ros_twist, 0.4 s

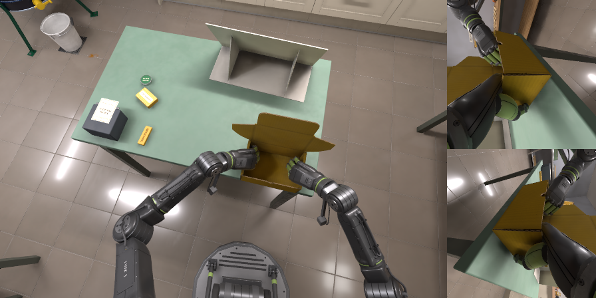R 543 -162 25, 60 -11 -79, 20 98 1, 12, tips 15 32 125, 21 59 125, 4 60 125, -13 60 121, -27 62 109. L 579 31 27, 60 -8 -79, 14 99 1, 7, tips 16 -36 124, 21 -58 124, 4 -58 124, -12 -58 122, -27 -61 109. Base. Camera 289 55 909, 33 7 -94, 9 -99 -4

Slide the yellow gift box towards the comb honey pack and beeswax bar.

right_twist: {linear: {x: 0.097, y: 0.163, z: 0.000}, angular: {x: 0.00, y: 0.00, z: 0.00}}
right_gripper: {position: 0.000}
right_thumb: {thumb_x: 0.000, thumb_y: 0.003, thumb_z: -0.003}
right_index: {index_x: 0.000, index_y: 0.000, index_z: 0.000}
right_middle: {middle_x: 0.000, middle_y: 0.000, middle_z: 0.000}
right_ring: {ring_x: 0.000, ring_y: 0.000, ring_z: 0.000}
right_little: {little_x: 0.000, little_y: 0.000, little_z: 0.000}
left_twist: {linear: {x: 0.094, y: 0.164, z: 0.000}, angular: {x: 0.00, y: 0.00, z: 0.00}}
left_gripper: {position: 0.000}
left_thumb: {thumb_x: 0.000, thumb_y: 0.007, thumb_z: 0.003}
left_index: {index_x: 0.000, index_y: 0.000, index_z: 0.000}
left_middle: {middle_x: 0.000, middle_y: 0.002, middle_z: 0.000}
left_ring: {ring_x: 0.000, ring_y: 0.003, ring_z: 0.001}
left_little: {little_x: 0.000, little_y: 0.000, little_z: 0.000}
cmd_vel: {linear: {x: 0.000, y: 0.000}, angular: {z: 0.000}}
